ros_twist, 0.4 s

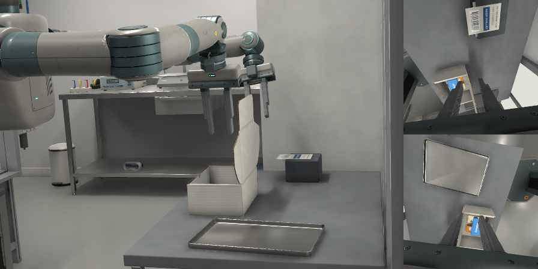R 608 -54 1111, 5 20 -98, -98 19 -1, 40. L 713 343 1087, 4 -49 -87, 97 -20 16, 40. Base. Camera 687 -1630 1366, -8 98 -17, 100 7 -6

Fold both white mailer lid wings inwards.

right_twist: {linear: {x: 0.030, y: 0.009, z: 0.002}, angular: {x: 0.00, y: 0.00, z: 0.00}}
right_gripper: {position: 0.040}
left_twist: {linear: {x: 0.001, y: 0.001, z: -0.001}, angular: {x: 0.00, y: 0.00, z: 0.00}}
left_gripper: {position: 0.040}
cmd_vel: {linear: {x: 0.000, y: 0.000}, angular: {z: 0.000}}
